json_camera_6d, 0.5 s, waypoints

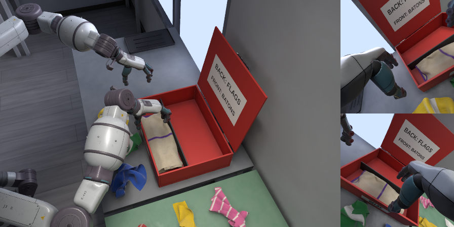R -81 35 1292, 2 62 79, 92 -33 23, 96, tips 21 0 154, 30 116 155, 5 116 154. L -162 -164 1467, 2 62 79, -97 21 -14, 90, tips 22 -2 153, 30 -112 155, 6 -113 154. Base. Camera 1254, 0 -63 -78
{"right": {"position": [-0.081, 0.035, 1.292], "rotation": [-0.396, -0.717, 0.574, 0.918, -0.325, 0.227], "gripper": 0.096, "thumb": [0.021, 0.000, 0.154], "index": [0.030, 0.116, 0.155], "middle": [0.005, 0.116, 0.154]}, "left": {"position": [-0.162, -0.164, 1.467], "rotation": [0.252, 0.760, -0.599, -0.968, 0.208, -0.143], "gripper": 0.090, "thumb": [0.022, -0.002, 0.153], "index": [0.030, -0.112, 0.155], "middle": [0.006, -0.113, 0.154]}, "base": [0.000, 0.000, 0.000]}

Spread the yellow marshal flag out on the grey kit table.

{"right": {"position": [-0.082, 0.035, 1.292], "rotation": [-0.396, -0.717, 0.574, 0.918, -0.325, 0.226], "gripper": 0.097, "thumb": [0.021, 0.000, 0.154], "index": [0.030, 0.116, 0.155], "middle": [0.005, 0.117, 0.154]}, "left": {"position": [-0.162, -0.164, 1.466], "rotation": [0.250, 0.760, -0.600, -0.968, 0.208, -0.140], "gripper": 0.090, "thumb": [0.021, -0.002, 0.153], "index": [0.030, -0.113, 0.155], "middle": [0.006, -0.113, 0.155]}, "base": [-0.014, 0.083, 0.001]}
